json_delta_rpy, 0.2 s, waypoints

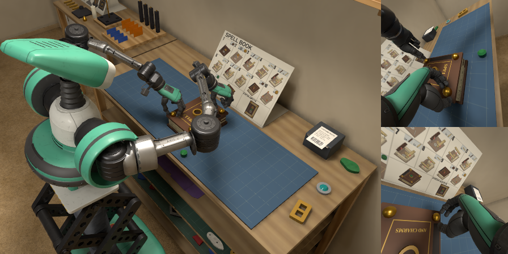R 622 -72 123, -2 -2 -100, 92 -39 -1, 22, tips 15 28 124, 24 65 126, 6 65 125, -10 40 65, -21 39 59. L 454 51 90, 1 1 -100, -64 77 0, 29, tips 15 -24 124, 24 -68 125, 7 -69 125, -10 -40 62, -21 -40 56. Base. Camera -193 -859 1081, 46 56 -70, 77 -63 0

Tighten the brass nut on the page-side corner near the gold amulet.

{"right": {"position": {"x": -4.7, "y": 0.4, "z": -0.2}, "rotation": {"roll": 0.4, "pitch": 0.3, "yaw": 16.0}, "grip": 0.14, "thumb": {"thumb_x": 0.0, "thumb_y": 4.5, "thumb_z": 0.0}, "index": {"index_x": -0.1, "index_y": -5.5, "index_z": 0.0}, "middle": {"middle_x": 0.0, "middle_y": -4.4, "middle_z": 0.0}, "ring": {"ring_x": -0.1, "ring_y": 0.0, "ring_z": 0.4}, "little": {"little_x": 0.3, "little_y": 0.1, "little_z": 0.3}}, "left": {"position": {"x": 0.3, "y": 0.1, "z": 0.8}, "rotation": {"roll": 0.1, "pitch": 0.0, "yaw": 17.0}, "thumb": {"thumb_x": -0.2, "thumb_y": -0.1, "thumb_z": 0.1}, "index": {"index_x": 0.0, "index_y": 0.3, "index_z": 0.0}, "middle": {"middle_x": 0.0, "middle_y": 0.2, "middle_z": 0.0}, "ring": {"ring_x": 0.0, "ring_y": 0.0, "ring_z": 1.4}, "little": {"little_x": 0.5, "little_y": 0.4, "little_z": 1.8}}, "base": {"forward": -0.1, "left": 0.0, "turn_left": 0.0}}
